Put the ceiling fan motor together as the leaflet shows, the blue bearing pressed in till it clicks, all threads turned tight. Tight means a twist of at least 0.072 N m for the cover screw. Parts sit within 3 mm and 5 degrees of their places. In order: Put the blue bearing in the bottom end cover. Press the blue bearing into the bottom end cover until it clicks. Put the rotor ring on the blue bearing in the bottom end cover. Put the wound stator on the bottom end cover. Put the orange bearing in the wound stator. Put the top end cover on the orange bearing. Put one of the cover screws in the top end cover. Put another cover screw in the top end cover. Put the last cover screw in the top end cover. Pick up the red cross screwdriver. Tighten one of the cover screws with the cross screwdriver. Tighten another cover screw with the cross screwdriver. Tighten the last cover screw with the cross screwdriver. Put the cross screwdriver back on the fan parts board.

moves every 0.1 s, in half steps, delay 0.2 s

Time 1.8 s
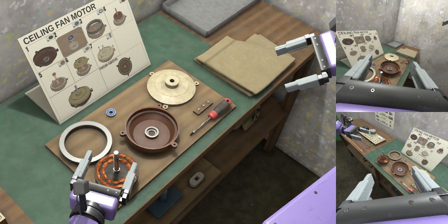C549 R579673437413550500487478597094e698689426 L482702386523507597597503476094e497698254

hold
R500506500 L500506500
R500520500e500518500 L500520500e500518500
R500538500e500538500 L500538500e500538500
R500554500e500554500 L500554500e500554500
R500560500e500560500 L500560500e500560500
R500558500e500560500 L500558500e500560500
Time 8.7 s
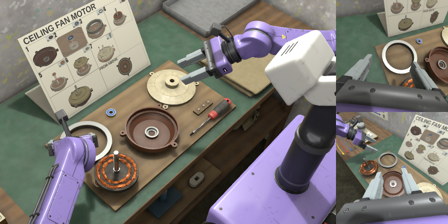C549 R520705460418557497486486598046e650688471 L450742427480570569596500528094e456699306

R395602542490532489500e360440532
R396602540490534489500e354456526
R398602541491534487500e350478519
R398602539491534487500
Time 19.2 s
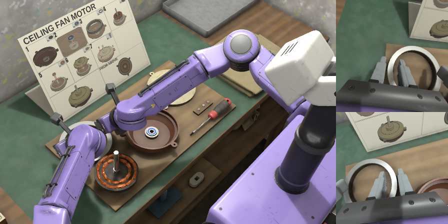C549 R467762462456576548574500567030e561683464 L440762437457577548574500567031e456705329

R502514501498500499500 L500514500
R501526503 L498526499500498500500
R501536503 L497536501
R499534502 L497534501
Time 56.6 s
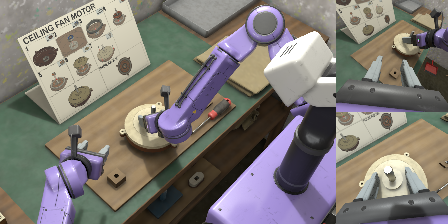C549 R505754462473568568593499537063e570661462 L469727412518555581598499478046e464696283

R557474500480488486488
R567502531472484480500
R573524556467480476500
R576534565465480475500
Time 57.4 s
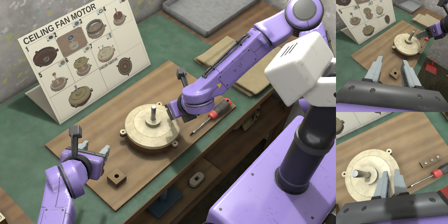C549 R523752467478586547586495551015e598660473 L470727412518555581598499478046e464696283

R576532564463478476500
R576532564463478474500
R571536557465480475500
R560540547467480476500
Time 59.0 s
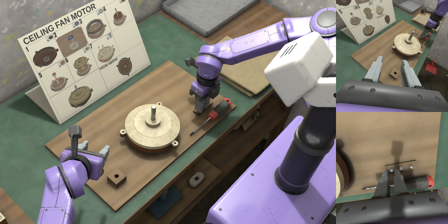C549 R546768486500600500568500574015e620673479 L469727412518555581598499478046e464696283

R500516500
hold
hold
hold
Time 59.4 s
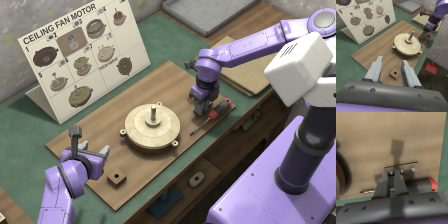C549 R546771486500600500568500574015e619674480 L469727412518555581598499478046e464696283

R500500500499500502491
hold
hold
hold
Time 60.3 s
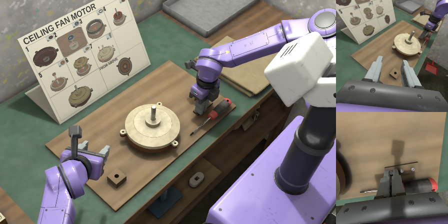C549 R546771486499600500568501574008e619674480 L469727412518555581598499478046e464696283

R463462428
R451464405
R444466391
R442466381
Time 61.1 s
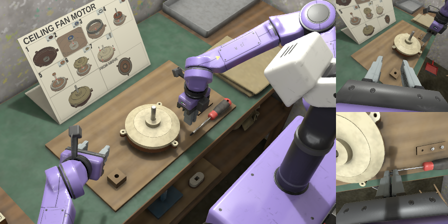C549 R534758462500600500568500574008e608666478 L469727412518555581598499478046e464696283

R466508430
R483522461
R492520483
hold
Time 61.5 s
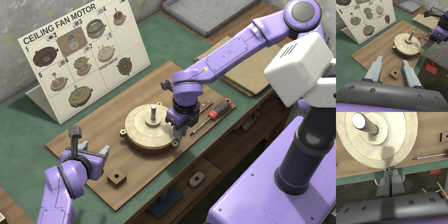C549 R526755445500600500568500574008e595663475 L469727411518555581598499478046e464696283

hold
hold
hold
R502504501
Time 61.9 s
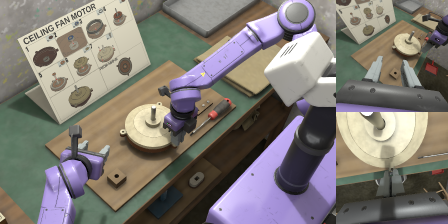C549 R525758443500600500568500574008e593664475 L470727412518555581598500478046e464696283

R504508502
R504512502
R502514501501500498500
R500514500
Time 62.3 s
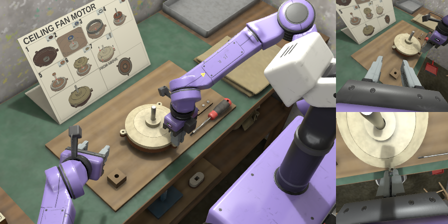C549 R525758443500600500568500574008e593665475 L469727412518555581598499478046e464696283

R500512500
R498512499
R501512498
hold
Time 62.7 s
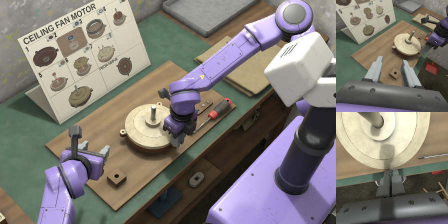C549 R525760443500600500568500574008e591665475 L469727412518555581598499478046e464696283

hold
R500500500
hold
hold
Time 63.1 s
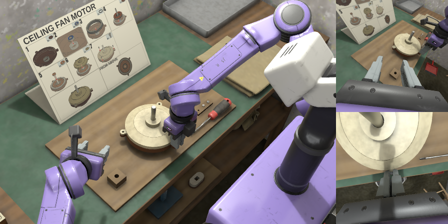C549 R525762443500600500568500574008e591666475 L469727412518555581598499478046e464696283

hold
hold
hold
R502500501500500500506
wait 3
R500494500
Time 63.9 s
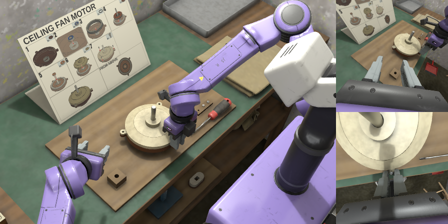C549 R525762443500600500568500574014e591666475 L469727412518555581598499478046e464696283

R503476503500498500500
R510464518500492500500
R523470550500480500500
R539486584500470500500
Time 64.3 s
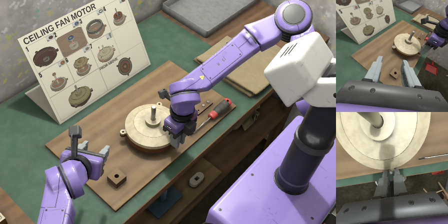C549 R525760444500600500567500574014e591665475 L469727412518555581598499478046e464696283

R549502608500460500500
R555510620500456500500
R555512624500454500500
R557512625500456500500
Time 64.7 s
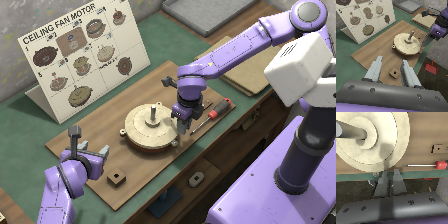C549 R531757457500600500554500584014e602665477 L469727412518555581598499478046e464696283

R557512625500456500500
R556514622501456498500
R552518616501456498500
R546526600501458498500
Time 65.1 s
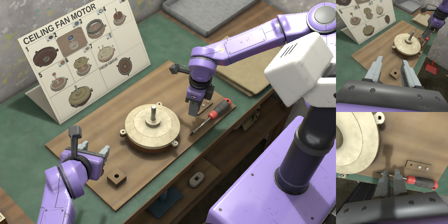C549 R540759477499600499531501595014e615669478 L469727412518555581598499478046e464696283

R531538567503464499500
R516544536502472501500
R508534512
hold
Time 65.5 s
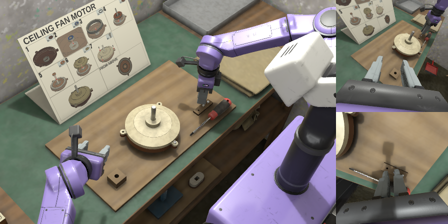C549 R546764492500600499509501600014e621672479 L470727412518555581598500478046e464696283

R500506500
hold
hold
R498508499501500498500
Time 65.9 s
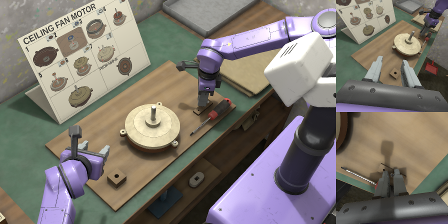C549 R547767492499600500504500600014e621674480 L469727412518555581598500478046e464696283

R498516499
R499522497
R501522498
R500516500
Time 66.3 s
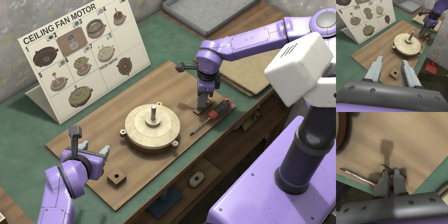C549 R547769492500600500504500600014e620674480 L470727412518555581598500478046e464696283

hold
hold
hold
R501500498500500500492
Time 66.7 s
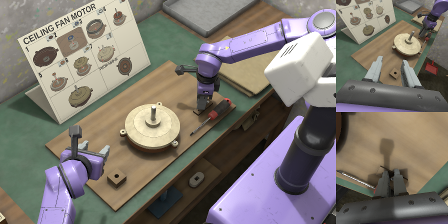C549 R547771492500600500504500600014e619675480 L470727412518555581598500478046e464696283

hold
hold
hold
R500496500
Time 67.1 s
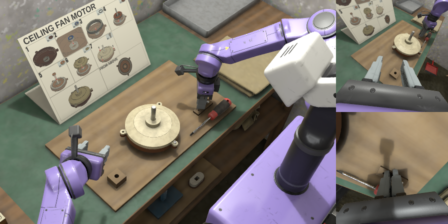C549 R547771492500600500504500600008e619675480 L470727412518555581598499478046e464696283

R497484501
R496470500
R482460496500498500500
R468454494500496500500
R443446489500492500500
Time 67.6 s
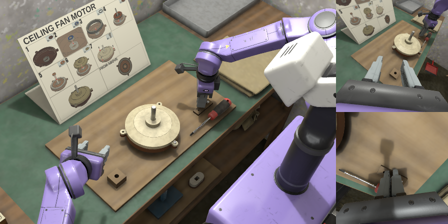C549 R546769492500600500504500600008e619674480 L469727412518555581598499478046e464696283

R422436488500488500500
R405430483500486500500
R393430475500484500500
R387438464500484500500
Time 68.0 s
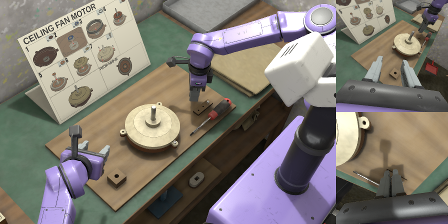C549 R537760491500600500500500600008e614671479 L470727412518555581598500478046e464696283

R382450455500484500500
R383468444500484500500
R382482437499484502500
R386494428499484502500
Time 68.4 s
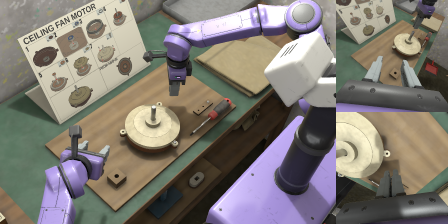C549 R522751486501600500492500600008e599666477 L470727412518555581598500478046e464696283

R389500421499484502500
R396504410499484502500
R404508403501484503500
R412510398501484503500
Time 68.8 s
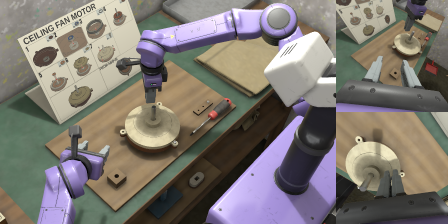C549 R501749474501600500482500598008e582667472 L469727412518555581598500478046e464696283

R423514403502486501500
R444524426500488500500
R465536456500490500500
R485532480
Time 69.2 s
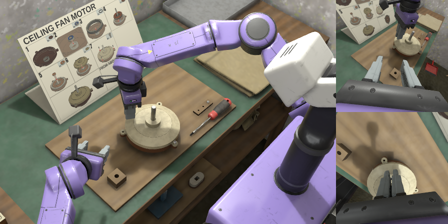C549 R487750458501600500474500596008e568669464 L469727412518555581598500478046e464696283

hold
R500508500
hold
hold
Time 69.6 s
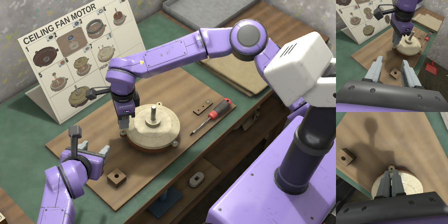C549 R484755454501600500470500595008e562673462 L469727412518555581598499478046e464696283

hold
R500502500
R498506499499500502500
R496508498
R495510497
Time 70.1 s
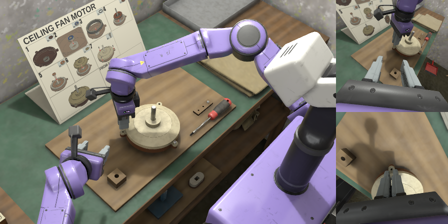C549 R484755454501600500470500595008e562673462 L469727412518555581598499478046e464696283

R494510499
R495512497
R495512497
R495512497
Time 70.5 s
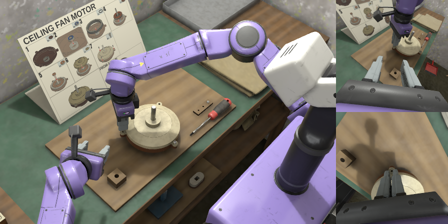C549 R483757453500600500470500595008e562674462 L469727412518555581598499478046e464696283

R495512497
R495512497
R496512498e494502495
R498512499
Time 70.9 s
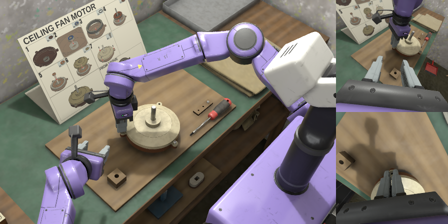C549 R482759453500600500470500595008e561675461 L469727412518555581598499478046e464696283

R500512500
R500512500
R500510500
hold
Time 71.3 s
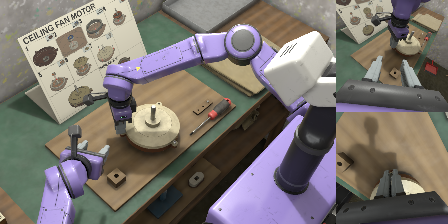C549 R481760453500600500470500595008e560676460 L469727412518555581598499478046e464696283

hold
R500500500
hold
hold
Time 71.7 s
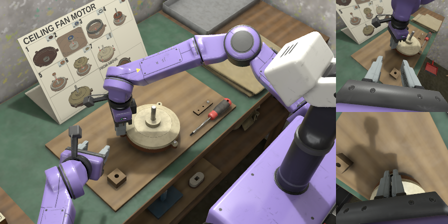C549 R481762453500600500470500595008e559677460 L469727412518555581598499478046e464696283

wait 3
R502500501499500502506
hold
hold
R500498500500500500500
R501490503
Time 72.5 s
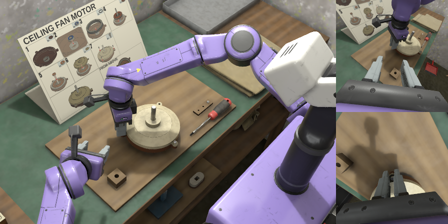C549 R481762453499600500470500595014e560677461 L469727412518555581598499478046e464696283

R505470504
R517454521500496500500
R541450550500490500500
R563458578500484500500
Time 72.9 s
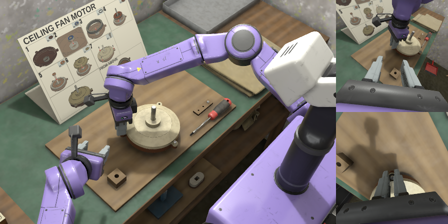C549 R482760453499600500470500595014e560676461 L469727412518555581598499478046e464696283

R581466597500480500500
R590474601500478500500
R598478598501478498500
R605484592501478498500
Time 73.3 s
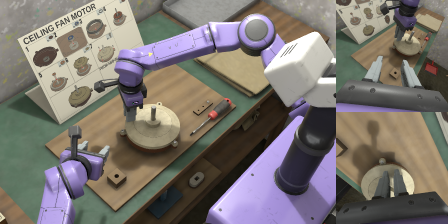C549 R490753463499600500463500593014e570671467 L469727411518555581598499478046e464696283

R613490585499478497500
R618496578499478497500
R622502574499478497500
R624508570501478498500
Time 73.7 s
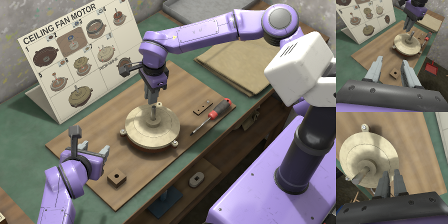C549 R506750478499600500452499588014e586668474 L469727412518555581598499478046e464696283

R626518562501478498500
R628528552501478498500
R630538542499478497500
R628548537499478497500e608526499
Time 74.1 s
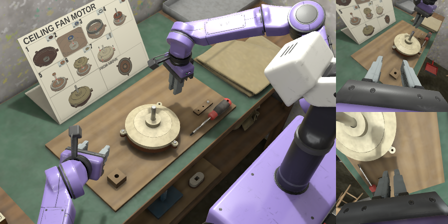C549 R525751490499600500442499581014e604668478 L469727412518555581598499478046e464696283

R623554530498478499500e604532495
R602560523500480500500
R568564514501484498500
R534558507501488498500
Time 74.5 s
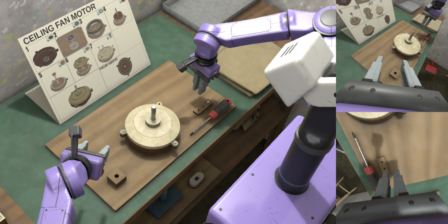C549 R543756496499600500433500574014e622672479 L470727412518555581598499478046e464696283

R512538503
hold
hold
R503500499
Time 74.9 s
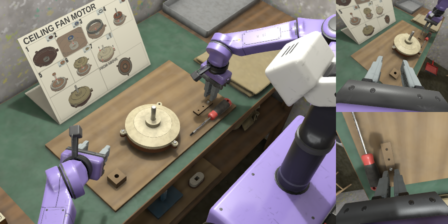C549 R554767499499600500427500568014e628676479 L470727412518555581598499478046e464696283

hold
hold
R501508498
R502516496501500498500
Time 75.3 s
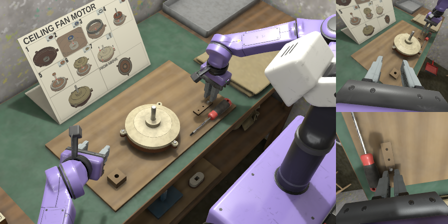C549 R554767499499600500426500568014e628677479 L470727412518555581598500478046e464696283

R502524496
R501524498
hold
hold
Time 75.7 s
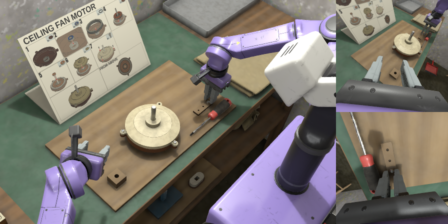C549 R555770498500600500426500568014e627677479 L470727412518555581598500478046e464696283

R500502500
hold
R500500500500500500492
R500500500
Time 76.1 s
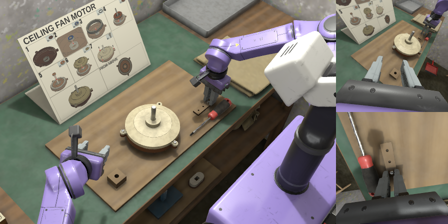C549 R555771498500600500426500568014e627677479 L469727412518555581598499478046e464696283

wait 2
R500494500
R498480499
R488470497500498500500
R473468492500492500500
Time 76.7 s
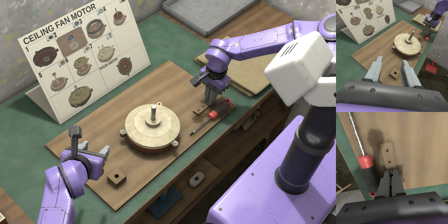C549 R555771498500600500426500568008e627677479 L469727412518555581598499478046e464696283

R452470485500484500500
R426468479500476500500
R405466472500470500500
R387464468500464500500
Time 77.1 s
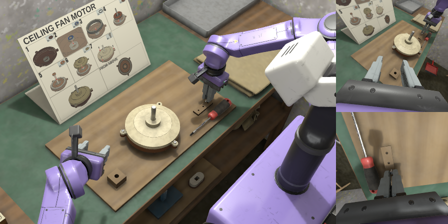C549 R552767497500600500425500566008e625675479 L470727412518555581598500478046e464696283

R380462465500462500500
R378460464499460502500
R380460465499462502500
R383464466499462502500
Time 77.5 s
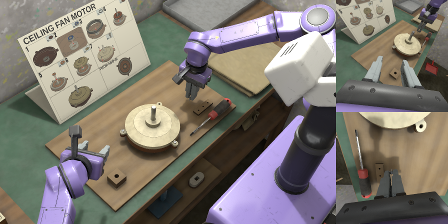C549 R535761493501600500413500550008e610671480 L469727412518555581598500478046e464696283

R401478470500466500500
R432502480500470500500
R464520488499478502500
hold
